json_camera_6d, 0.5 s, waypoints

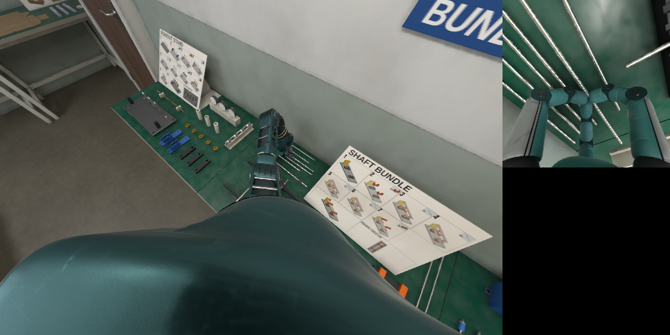R 139 -67 861, -1 48 88, -97 -20 10, 3, tips 0 -7 137, 12 7 136, -7 4 136. Base. Camera 1524, 0 -47 -88
{"arm": {"position": [0.139, -0.067, 0.861], "rotation": [-0.229, 0.851, -0.473, -0.973, -0.205, 0.103], "gripper": 0.003, "thumb": [0.000, -0.007, 0.137], "index": [0.012, 0.007, 0.136], "middle": [-0.007, 0.004, 0.136]}, "base": [0.000, 0.000, 0.000]}

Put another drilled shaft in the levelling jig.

{"arm": {"position": [0.080, -0.066, 0.850], "rotation": [-0.739, 0.403, -0.540, -0.586, -0.780, 0.221], "gripper": 0.000, "thumb": [0.000, 0.000, 0.132], "index": [0.002, 0.001, 0.130], "middle": [0.001, -0.001, 0.129]}, "base": [0.000, 0.000, 0.000]}
